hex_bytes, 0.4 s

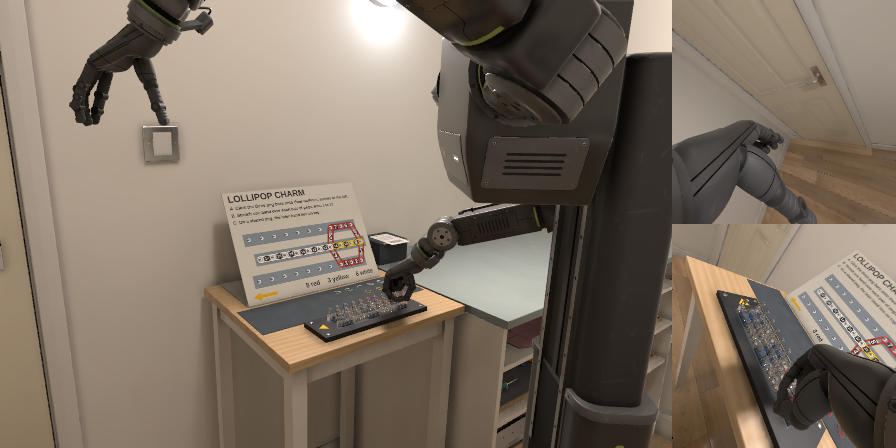R 151 425 1011, 0 100 0, -91 0 42, 0, tips 14 36 92, 16 44 93, 5 38 53, -9 36 47, -18 35 43. L -282 6 635, 0 100 0, 100 0 -8, 81, tips 13 10 103, 18 -89 104, 3 -89 105, -11 -90 102, -24 -88 86. Base. Camera 466, 0 23 97, 100 -1 0

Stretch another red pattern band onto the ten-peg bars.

78D7FB7E3800800800FFF800800800800800800800800800800800800800800800800800800800800800000800800800800800800800800800800800800800800800800800800
